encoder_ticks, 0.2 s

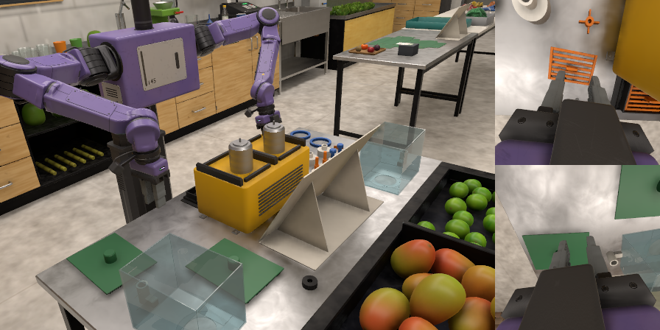R joints 118 68 44 108 -62 -80 -38, 466 -354 166, 0 1 -100, 100 9 0, 30. L joints 120 63 22 129 -112 -51 85, 394 277 81, 25 -3 -97, -10 -99 0, 40. Torso joints 785. Base. Camera 1255 -885 718, -58 68 -45, 77 64 -4
3396,2823,2543,3271,1338,1133,1612,30,3412,2764,2301,3521,775,1463,3014,40,785,0,0,2048

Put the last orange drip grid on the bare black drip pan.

3397,2824,2543,3272,1338,1132,1613,30,3383,2755,2309,3482,772,1494,2985,40,785,0,0,2048
